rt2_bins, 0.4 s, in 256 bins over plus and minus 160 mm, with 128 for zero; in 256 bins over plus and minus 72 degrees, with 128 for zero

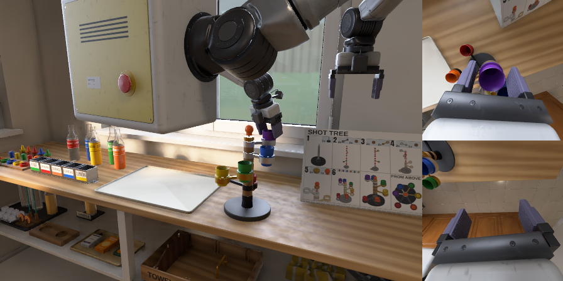R 398 -364 1238, 0 0 -100, 34 -94 0, 94. L 476 -99 1091, 35 -12 -93, -32 -95 0, 60. Base. Camera -432 -508 1294, 78 58 -23, 59 -81 0

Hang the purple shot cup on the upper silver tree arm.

0 128 128 128 128 128 128 0 119 126 161 128 131 128 92 128 128 128
